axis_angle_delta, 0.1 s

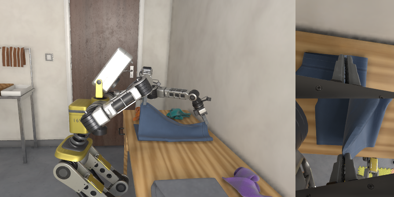R 292 154 983, -4 8 -100, 41 -91 -9, 4. L 712 157 872, 50 5 -87, 10 -100 0, 4. Base. Camera 325 -1253 1363, -1 97 -24, 100 2 5

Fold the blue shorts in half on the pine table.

right position: 0.0 -0.1 0.0; rotation: -0.06 0.29 0.95 0.1; gripper: 0.3
left position: 0.1 -0.2 0.1; rotation: -0.17 -0.64 -0.75 0.2; gripper: 0.2
